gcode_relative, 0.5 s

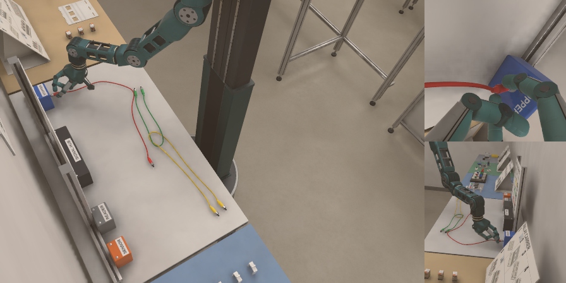R 514 -336 900, 73 -1 -69, 69 0 73, 29, tips 0 29 106, 17 10 153, -17 10 153. Base. Camera 649 865 2256, -36 -41 -84, -84 53 10

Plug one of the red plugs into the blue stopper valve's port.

G91 G1 X-7.2 Y0.2 Z-1.1 A0.0 B0.7 C0.0 S29.1
